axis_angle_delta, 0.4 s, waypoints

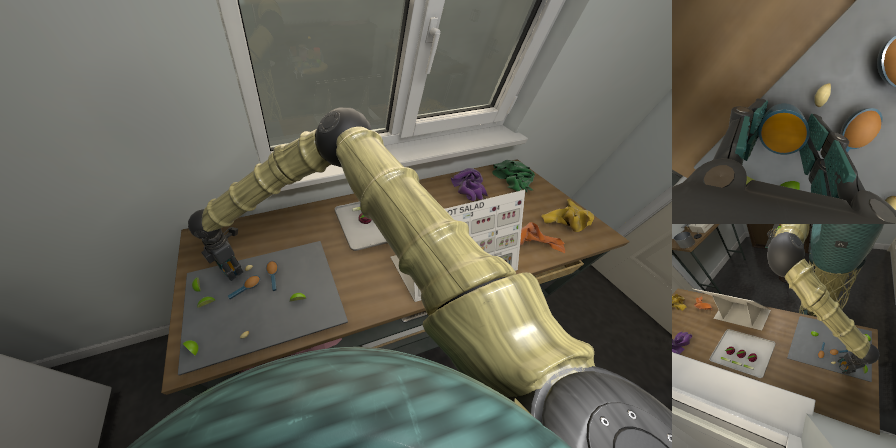R 699 215 36, -1 -1 -100, -85 -52 1, 54. Base. Head -15 48. Camera 126 -21 815, 65 -17 -74, -26 -97 0

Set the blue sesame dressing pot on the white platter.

position: 0.0 0.0 0.9; gripper: 5.0
base: 0.0 0.0 0.0
